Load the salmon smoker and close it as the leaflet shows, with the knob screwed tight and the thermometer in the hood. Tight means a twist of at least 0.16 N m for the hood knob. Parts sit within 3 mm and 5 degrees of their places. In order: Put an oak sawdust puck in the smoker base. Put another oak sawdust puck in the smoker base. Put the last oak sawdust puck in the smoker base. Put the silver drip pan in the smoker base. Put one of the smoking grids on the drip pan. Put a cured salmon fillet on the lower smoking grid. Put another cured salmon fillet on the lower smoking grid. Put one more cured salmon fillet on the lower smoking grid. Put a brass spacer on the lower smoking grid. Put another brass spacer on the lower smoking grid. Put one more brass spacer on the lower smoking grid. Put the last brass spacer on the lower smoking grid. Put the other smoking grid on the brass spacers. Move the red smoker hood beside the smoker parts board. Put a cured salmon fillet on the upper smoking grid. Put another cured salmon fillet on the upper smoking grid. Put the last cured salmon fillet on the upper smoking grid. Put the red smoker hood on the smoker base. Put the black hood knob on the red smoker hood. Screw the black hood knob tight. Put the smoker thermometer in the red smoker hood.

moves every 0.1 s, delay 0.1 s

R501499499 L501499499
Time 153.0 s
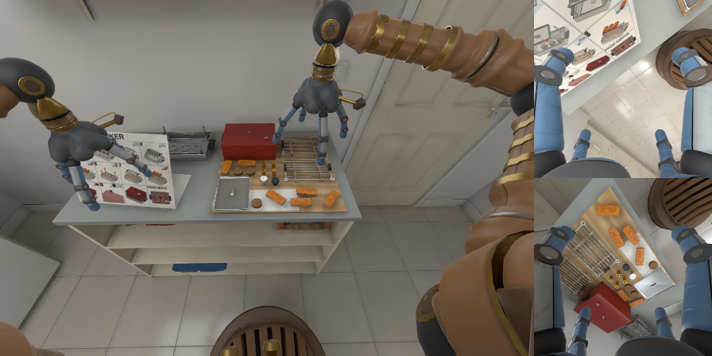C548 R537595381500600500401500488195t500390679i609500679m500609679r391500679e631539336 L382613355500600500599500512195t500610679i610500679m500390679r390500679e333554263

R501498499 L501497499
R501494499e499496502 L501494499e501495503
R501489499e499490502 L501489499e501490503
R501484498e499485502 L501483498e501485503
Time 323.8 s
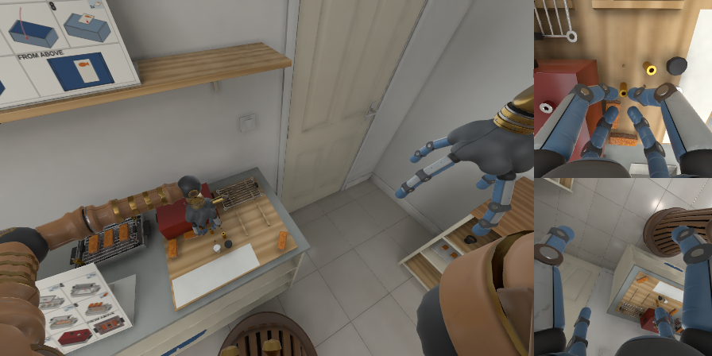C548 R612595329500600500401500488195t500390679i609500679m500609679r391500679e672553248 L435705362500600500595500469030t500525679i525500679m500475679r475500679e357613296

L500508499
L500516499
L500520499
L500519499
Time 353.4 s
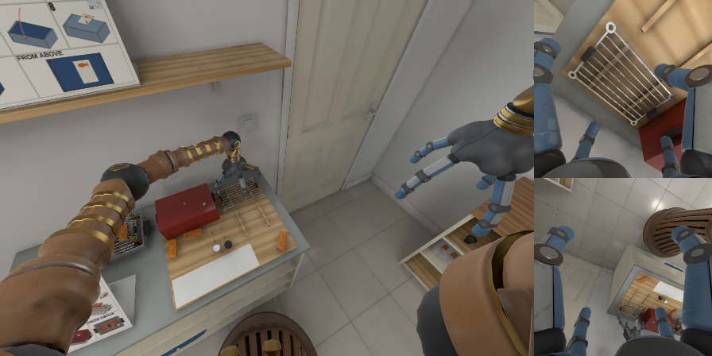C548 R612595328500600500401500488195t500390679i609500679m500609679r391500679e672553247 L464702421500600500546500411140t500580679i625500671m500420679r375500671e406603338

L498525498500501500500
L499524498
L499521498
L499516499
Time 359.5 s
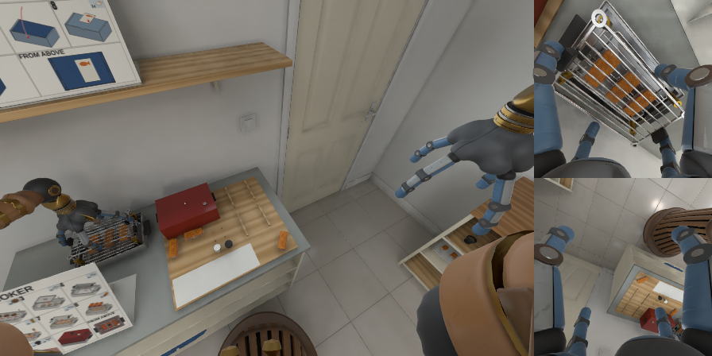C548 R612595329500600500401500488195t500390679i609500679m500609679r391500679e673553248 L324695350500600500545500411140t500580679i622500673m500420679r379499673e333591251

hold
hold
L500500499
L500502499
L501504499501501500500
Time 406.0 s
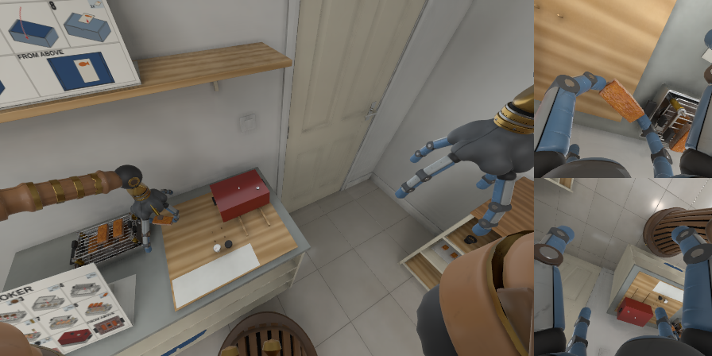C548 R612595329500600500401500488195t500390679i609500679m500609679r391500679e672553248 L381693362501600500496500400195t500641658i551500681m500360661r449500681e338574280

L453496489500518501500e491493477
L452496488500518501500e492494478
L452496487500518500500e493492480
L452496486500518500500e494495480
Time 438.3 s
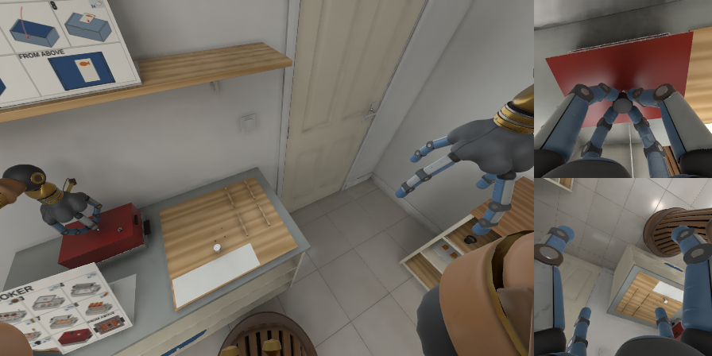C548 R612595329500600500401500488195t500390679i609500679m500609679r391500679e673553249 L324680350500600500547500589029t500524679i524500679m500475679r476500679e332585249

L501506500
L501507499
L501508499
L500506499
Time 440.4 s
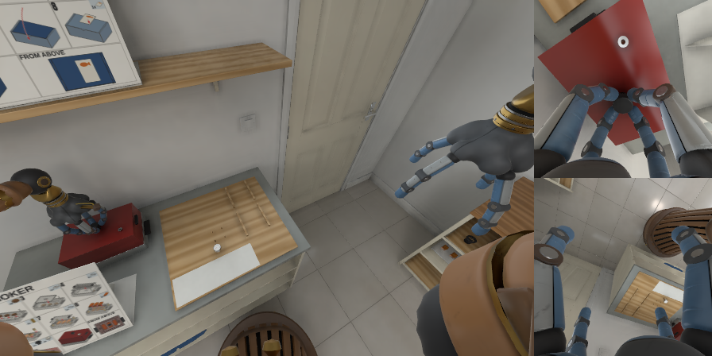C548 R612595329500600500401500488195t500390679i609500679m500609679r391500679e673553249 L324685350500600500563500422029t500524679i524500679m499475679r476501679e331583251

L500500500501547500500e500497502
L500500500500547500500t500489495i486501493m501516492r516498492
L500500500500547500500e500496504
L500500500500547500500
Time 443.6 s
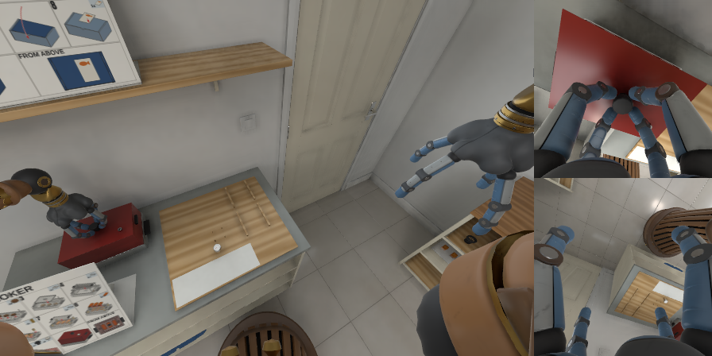C548 R612594329500600500401500488195t500390679i609500679m500609679r391500679e673553249 L324685350500600500489500599038t500529679i529500679m500471679r472500679e331576253

hold
L501499499500495500500
L501499499500485500500
L500499499500473500500e500501502
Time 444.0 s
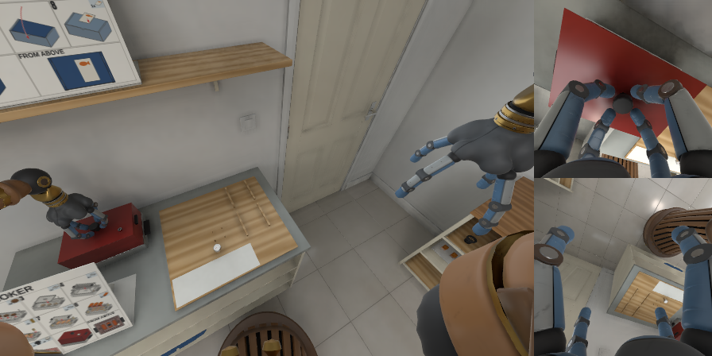C548 R612594329500600500401500488195t500390679i609500679m500609679r391500679e673553249 L324684350500600500485500599044t500532679i532500679m500468679r468500679e331576253

L500499499500462500500e500499503
L501499499500455500500
L501499499500454500500e501502500
L501499498500454500500
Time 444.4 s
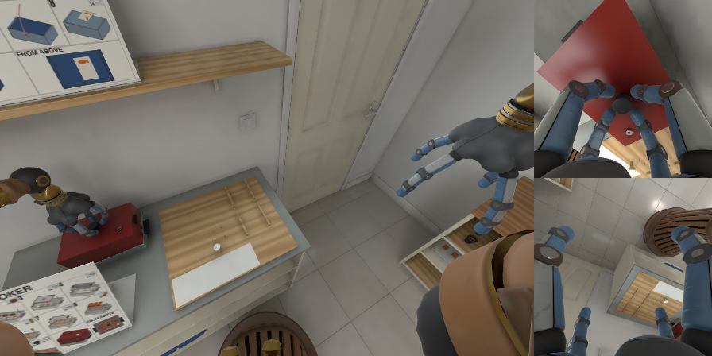C548 R612593329500600500401500488195t500390679i609500679m500609679r391500679e673552249 L324683351500600500436500577044t500532679i532500679m500468679r468500679e331576253

L500499499500454500500e500501502
L501501499500453500500
L501499499500453500500e501502501
L500498499500454500500
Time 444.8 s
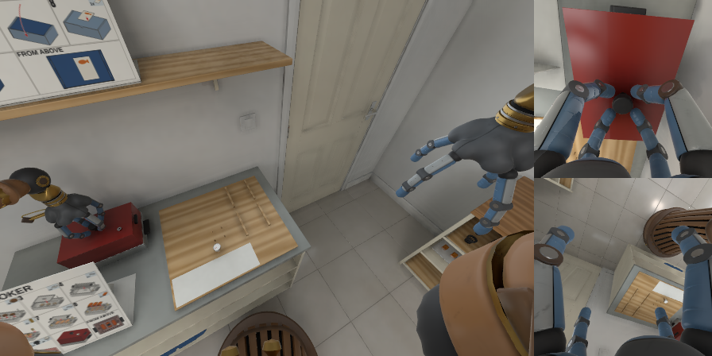C548 R612593329500600500401500488195t500390679i609500679m500609679r391500679e673552249 L324684351500600500401500515044t500532679i532500679m500468679r468500679e331577253

L500500499500454500500e500502502
L501500498500454500500
L501497499500454500500
L500498499500454500500e501502502
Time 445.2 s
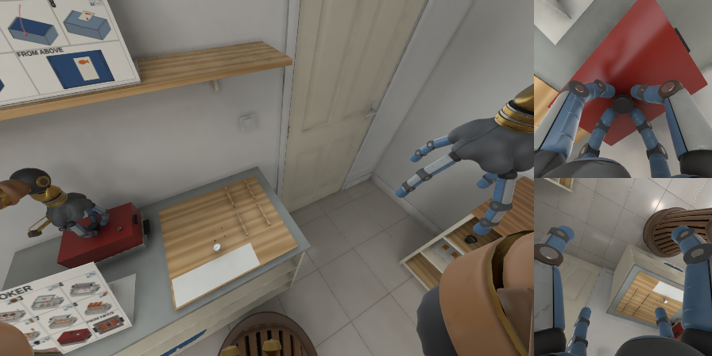C548 R612593329500600500401500488195t500390679i609500679m500609679r391500679e673552249 L324683350500600500421500438044t500532679i532500679m500468679r468500679e331578252

L500500499500454500500
L500499500500454500500e501503501
L501500499500454500500
L501499499500454500500e500501503
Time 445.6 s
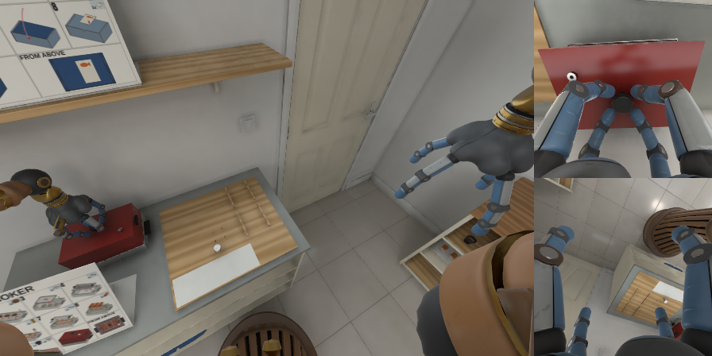C548 R612595329500600500401500488195t500390679i609500679m500609679r391500679e673553249 L324685350500600500473500404044t500532679i532500679m500468679r468500679e331580252

L501500499500453500500
L501499499500453500500
L501499498500454500500e501505499
L500499499500454500500e501503501
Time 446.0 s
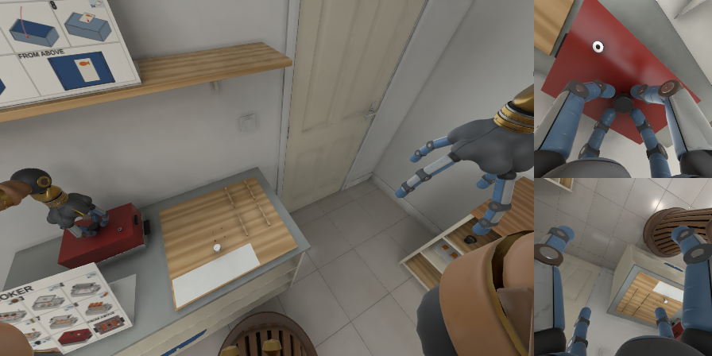C548 R612594329500600500401500488195t500390679i609500679m500609679r391500679e673553248 L324684350500600500544500410044t500532679i532500679m500468679r468500679e331582251

L500499500500454500500
L501499499500454500500e503522495
L501499499500454500500
L500500499500454500500e502512498
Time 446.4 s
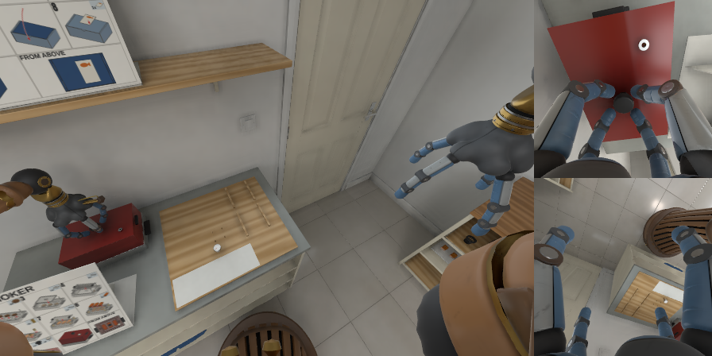C548 R612595329500600500401500488195t500390679i609500679m500609679r391500679e673553248 L324685350500600500592499461044t500532679i532500679m500468679r468500679e332587250

L499499499500454501500
L500499498500454501500e501506500
L501499499500453500500
L501499499501453500500e502509498
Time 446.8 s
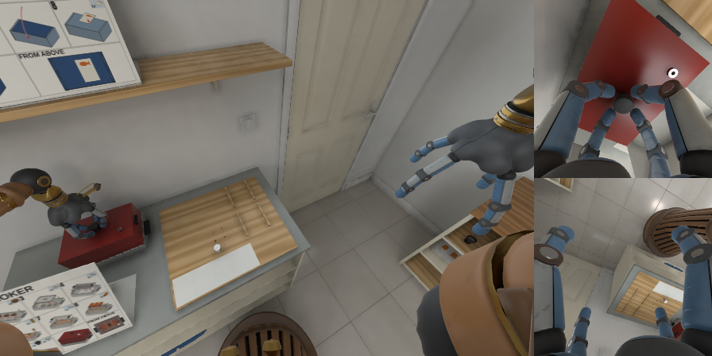C548 R612594329500600500401500488195t500390679i609500679m500609679r391500679e673553249 L324684350500600500595500532044t500532679i532500679m500468679r468500679e333591249

L501500499500454500500
L501499499500454500500e502507501
L501499499500458501500
L500499499500465501500
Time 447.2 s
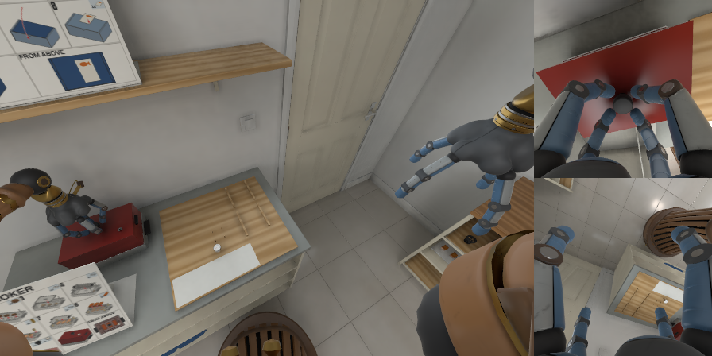C548 R612595329500600500401500488195t500390679i609500679m500609679r391500679e673553249 L324685350501600500550500587044t500532679i532500679m500468679r468500679e334595248

L501500499500477500500e501504501
L501499499500491500500
hold
hold
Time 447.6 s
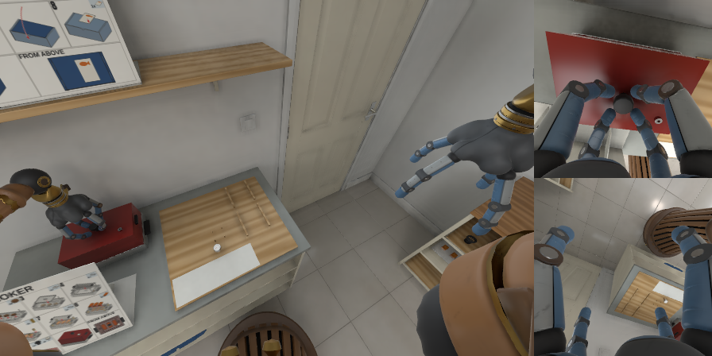C548 R612595329500600500401500488195t500390679i609500679m500609679r391500679e673553249 L324685350500600500515500599044t500532679i532500679m500468679r468500679e334596248

Lt500499500m500501500r501500500
Lt500495500i495500500m500506500r505500500
hold
Lt500495500i495500500m500506500r505500500
Lt500495500i495500500m500506500r505500500
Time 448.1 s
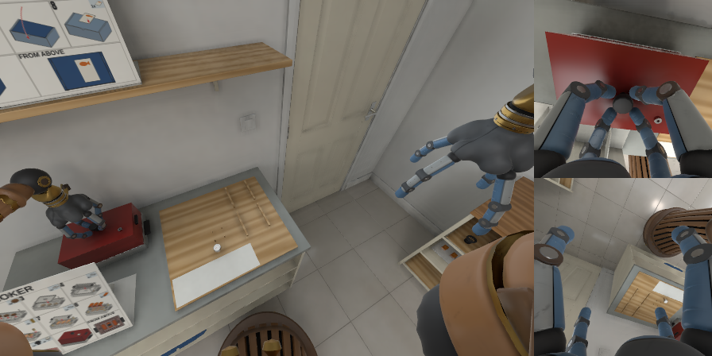C548 R612595329500600500401500488195t500390679i609500679m500609679r391500679e673553249 L324684350500600500516500599035t500527679i528500679m500472679r472500679e334596248

Lt500495500i495500500m500506500r505500500
Lt500500499i495500500m500501499r501500500
Lt500497498i496500498m500506497r505500498
Lt500492496i491500495m500512494r510500495
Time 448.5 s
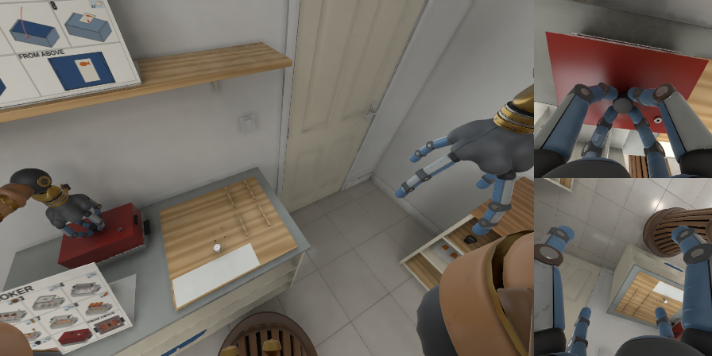C548 R612595329500600500401500488195t500390679i609500679m500609679r391500679e673553249 L324684350500600500516500599032t500526679i525500680m500474680r474500680e334596248

Lt500489495i487500492m500517492r515500492
Lt500492497i489500495m500514494r512500494
L500499499500507500500i490500495
L500499499500517500500m500513494
L501499499500529500500t500492496e499494502
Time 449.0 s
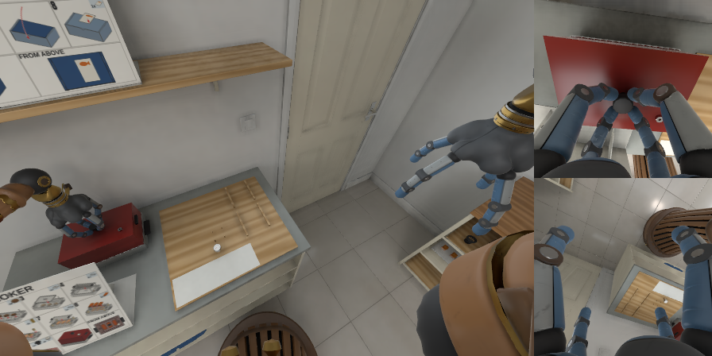C548 R612595329500600500401500488195t500390679i609500679m500609679r391500679e673553249 L324684350500600500524500597029t500524679i525500679m500475680r475501679e334596248

L501499499500540500500t500491496i489500494m500514493r512499494
L500499499500545500500t500490495i486500493m500516492r515499493e498491503
L500499499500546500500t500489495i485500493m500518491r516499492
L500499499500547500500e499493503
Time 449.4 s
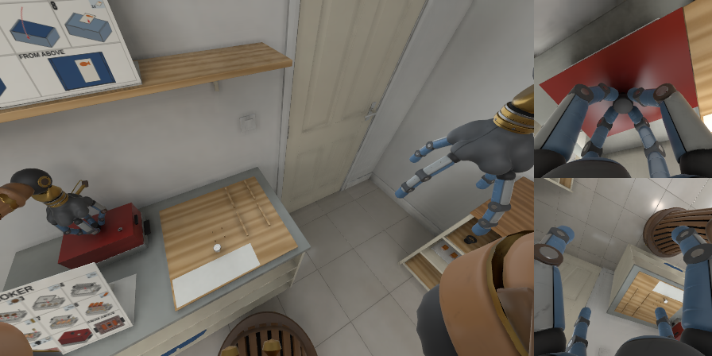C548 R612595329500600500401500488195t500390679i609500679m500609679r391500679e673553249 L324685350500600500576500565029t500524679i524500678m499475680r475501679e333593249

L500499499501547500500e498491503
L500499499500546500500
L500499499500546500500e499493504
L500499499500546500500
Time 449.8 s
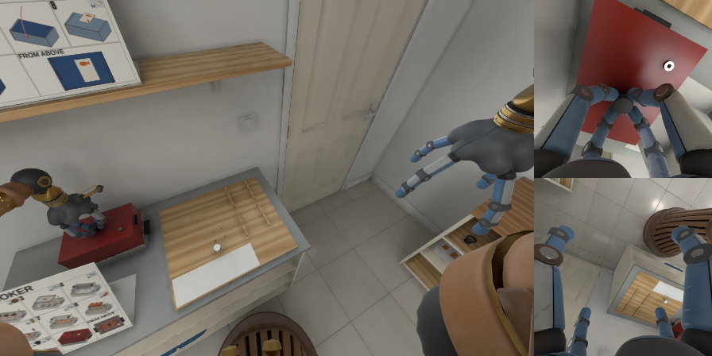C548 R612594329500600500401500488195t500390679i609500679m500609679r391500679e673553249 L324684351500600500600500499029t500524679i524500679m499475680r475500679e332590249

L500499499500546500500e499493503
L500499499500546500500
L500499499500547500500e499493504
L500499499500547500500
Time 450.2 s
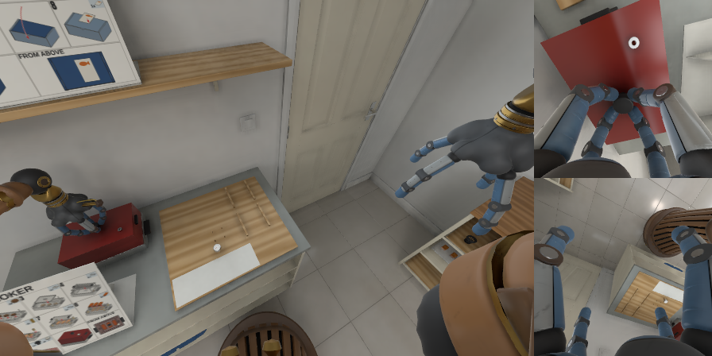C548 R612594329500600500401500488195t500390679i609500679m500609679r391500679e673553249 L324684350500600500574500433029t500524679i524500679m499475679r475501679e332587250

L500499499500546500500
L500499499500546500500e500496503
L500499499500546500500t500489494i486501492m501517491
L500499500500546500500e500495503
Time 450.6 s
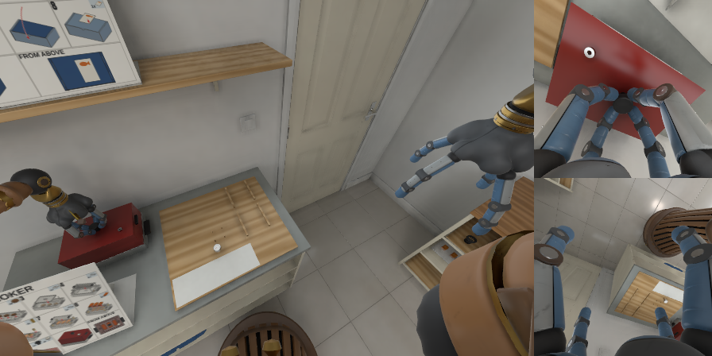C548 R612595329500600500401500488195t500390679i609500679m500609679r391500679e673553249 L324685350500600500511500401029t500524679i524500679m499475679r475500679e332585250

L500499500500547500500
L500499499500547500500e500495504
L500498499500546500500
L500498499500546500500e500496503
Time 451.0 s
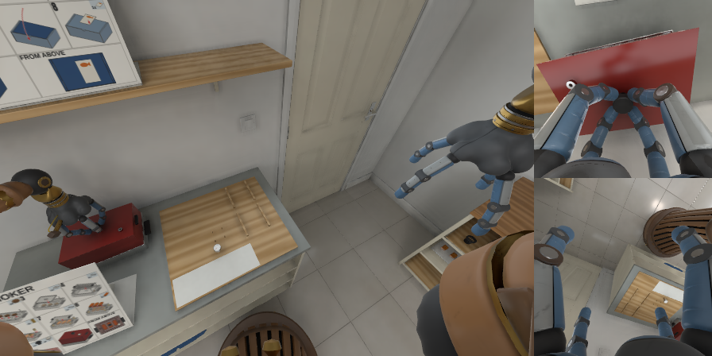C548 R612595329500600500401500488195t500390679i609500679m500609679r391500679e673553249 L324685350500600499435500424029t500524679i524500678m500475679r475500679e332583251

L501498499500546500500e499494504
L501498499500546500500
L501498499501547500500e500498501
L501498499501547500500
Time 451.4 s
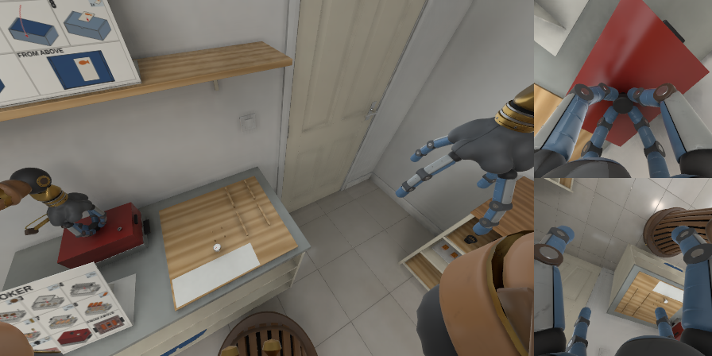C548 R612594329500600500401500488195t500390679i609500679m500609679r391500679e673552248 L324684350500600500403500476029t500524679i524500678m500475679r475500679e331580252

L501498499500546500500e500495504
L501498499500546500500
L501498499500546500500e500497503
L501498499500546500500
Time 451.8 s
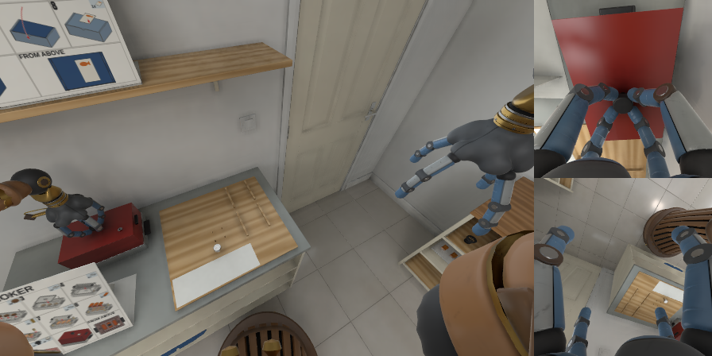C548 R612595329500600500401500488195t500390679i609500679m500609679r391500679e673553248 L324685350500600500412500547029t500524679i524500678m500475679r475500679e331579252

L501498499500547500500e500496504
L501498499500546500500
L501498499500541500500
L501498499501534500500e500498501
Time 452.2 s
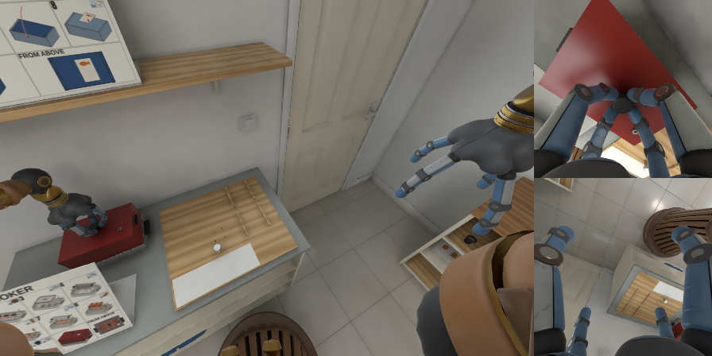C548 R612594329500600500401500488195t500390679i609500679m500609679r391500679e673553248 L324685350500600499470501595029t500524679i524500678m500475679r475500679e331578253

L501498499501520500500
L501498499500507500500
hold
hold
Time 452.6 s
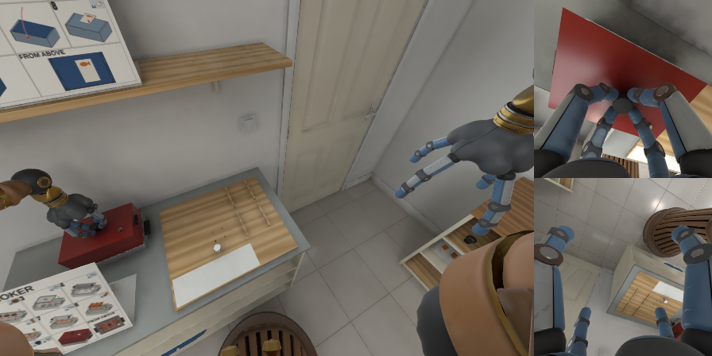C548 R612595329500600500401500488195t500390679i609500679m500609679r391500679e673553248 L324685350500600500488500599029t500524679i524500678m500475679r475500679e331578253

hold
hold
L501497499
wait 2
Lt500493497i491500496m500511495r510499495
Lt500499499i498500499m500502499r502500499
Lt500501500i501500500m500499500r499500500
Lt500502500i501500500m500499500r499500500
Lt500502500i502500500m500498500r498500500
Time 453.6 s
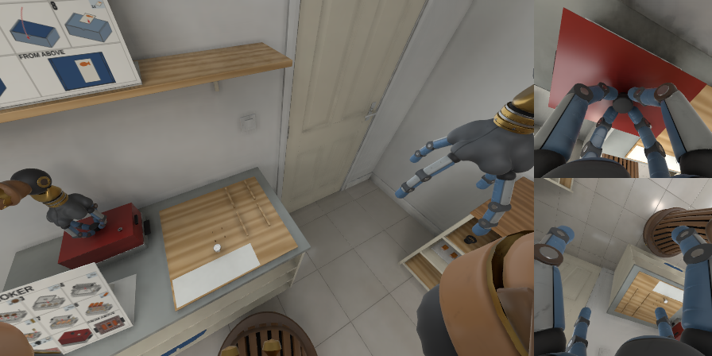C548 R612595329500600500401500488195t500390679i609500679m500609679r391500679e673553248 L324685350500600500488500599032t500526679i526500679m500473680r474500679e331578253

Lt500502499i502500499m500498499r497500499
Lt500505499i505500499m500494499r495500499
Lt500504500m500495499r496500500
Li503500501
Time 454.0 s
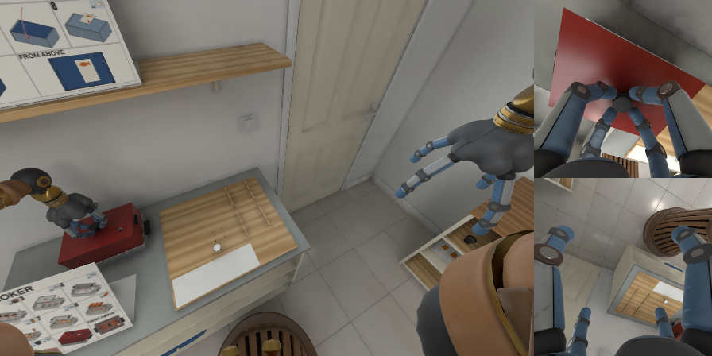C548 R612595329500600500401500488195t500390679i609500679m500609679r391500679e673553249 L324684351500600500488500599040t500529678i529500678m500470679r471500678e331577253

L501499498m500499500
L501499498500496500500t500501500r499500500
L500499499500486500500
L500499499500474500500
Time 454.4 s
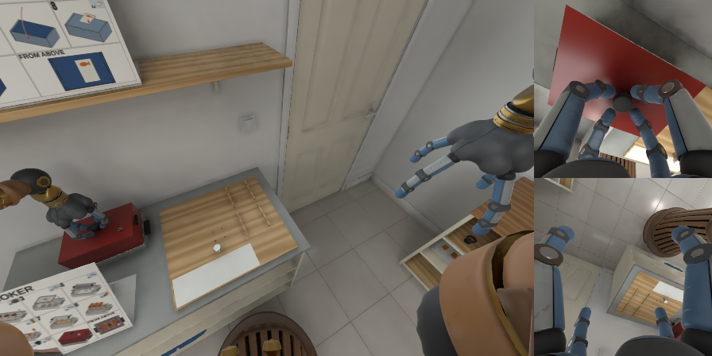C548 R612595329500600500401500488195t500390679i609500679m500609679r391500679e673553249 L324684350500600500482500598044t500531679i531500679m500468679r469500679e331578253

L501499499500463500500e500500502
L501499499500456501500
L501498499500454501500
L501499499500454500500e501504500
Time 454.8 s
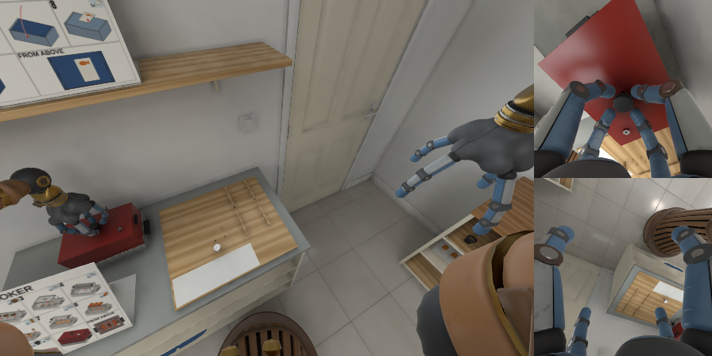C548 R612594329500600500401500488195t500390679i609500679m500609679r391500679e673552249 L324684350500600500430500572044t500532679i531500679m500468679r468500679e331578252

L500499499500454500500e501502501
L500499500500454500500e501502502
L501500499500454500500
L501499499500453500500e500503501
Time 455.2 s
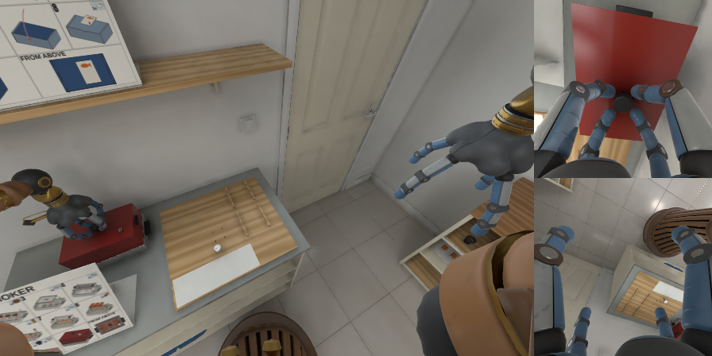C548 R612596329500600500401500488195t500390679i609500679m500609679r391500679e673553249 L324685350500600500400500508044t500532679i531500679m500468679r468500679e331580252

L501499499500453500500
L500499499500454500500e500501502
L500499499500454500500
L501499499500454500500
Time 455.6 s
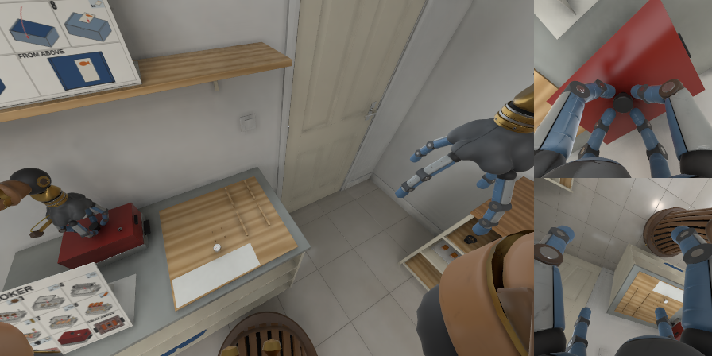C548 R612594329500600500401500488195t500390679i609500679m500609679r391500679e673552249 L324684350500600500420500439044t500532679i531500679m500468679r468500679e331580251

L501499499500454500500e501505501
L501499499500454500500
L500499499500454500500e503520497
L500500499500454500500
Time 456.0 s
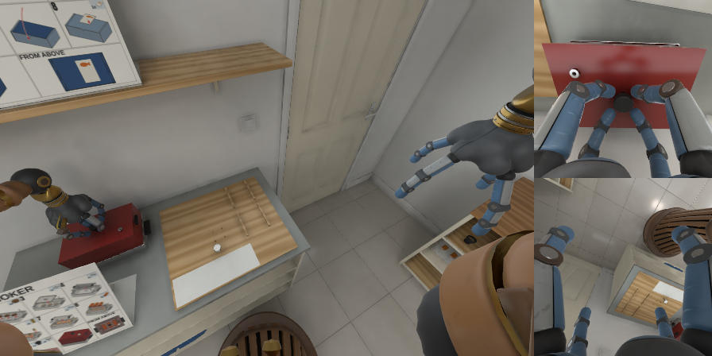C548 R612595329500600500401500488195t500390679i609500679m500609679r391500679e673553249 L324684350500600500480500402044t500532679i531500679m500468679r468500679e331583251

L500500499500454500500
L500499499500454500500e501507501
L501499499500454500500
L501499499500454500500
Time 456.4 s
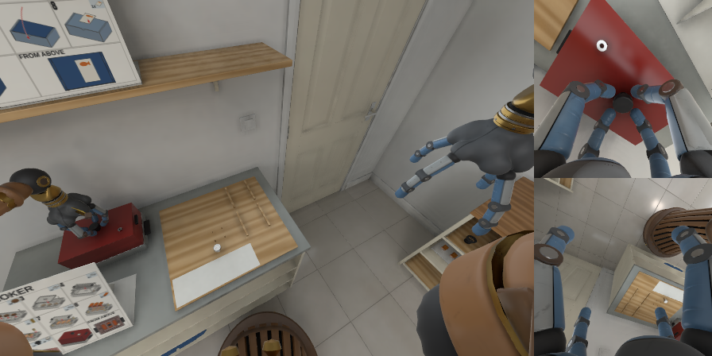C548 R612594329500600500401500488195t500390679i609500679m500609679r391500679e673553249 L324684350500600500550500413044t500532679i531500679m500468679r468500679e333590249

L501499499500453500500e502508499
L500499499500453501500
L500499499500454501500e502508500
L501500499500454500500
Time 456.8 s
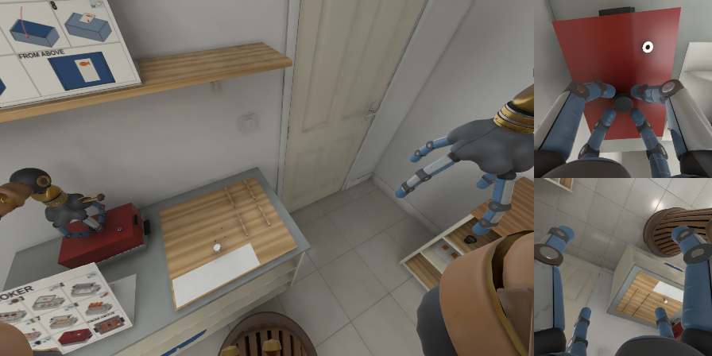C548 R612594329500600500401500488195t500390679i609500679m500609679r391500679e673553249 L324684350500600500595500469044t500532679i531500679m500468679r468500679e333594248

L501499499500454500500e502507501
L501499499500454500500
L501499499500454500500
L501500499500454500500e504512499
